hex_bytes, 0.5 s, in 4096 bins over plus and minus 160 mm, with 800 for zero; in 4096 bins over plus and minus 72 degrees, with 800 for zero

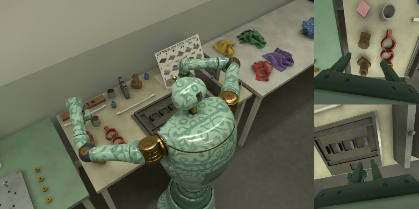R 122 1182 1144, -1 100 1, 82 0 57, 24. L -482 1203 875, 1 100 0, 93 -1 38, 88. Base. Camera 2221, -3 76 65, 100 4 0

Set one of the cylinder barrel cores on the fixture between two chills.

5A4B6F50C80F8047FFC728D475E9C48047F782433F800800800
